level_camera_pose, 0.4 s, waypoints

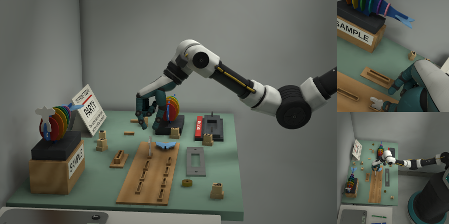R -49 431 1453, -3 97 -24, -100 -1 9, 5, tips 15 33 125, 16 61 126, 6 44 74, -10 40 66, -21 39 59. Base. Camera 1326, 0 26 96, 100 0 0
R488608613497597476400499509005t500500500i500500500m500500500r500500500l500500500 B500500500

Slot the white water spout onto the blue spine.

R488611613497597476400499509004t500503500i500498500r500500499
